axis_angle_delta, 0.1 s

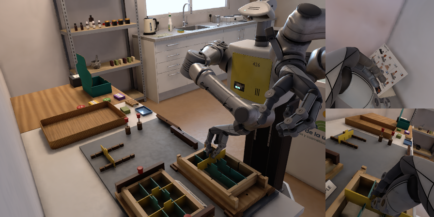R 515 157 887, 35 -6 -94, 1 -100 7, 0, tips 17 42 134, 25 57 135, 7 57 135, -11 47 60. L 660 458 1202, 82 -6 -57, -7 -100 0, 30, tips 15 -28 134, 26 -74 135, 7 -74 135, -11 -43 71. Base. Camera 1069 687 1449, -49 -75 -43, -82 57 -6

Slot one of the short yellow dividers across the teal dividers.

right position: 0.0 0.0 -0.5; thumb: -0.2 1.0 -0.3; index: -0.1 -0.6 -0.2; middle: 0.0 -0.4 -0.2; ring: 0.0 0.0 0.0
left position: 0.0 0.0 0.0; thumb: 0.0 -0.1 -0.1; ring: 0.0 0.0 0.0
base: 0.0 0.0 0.0
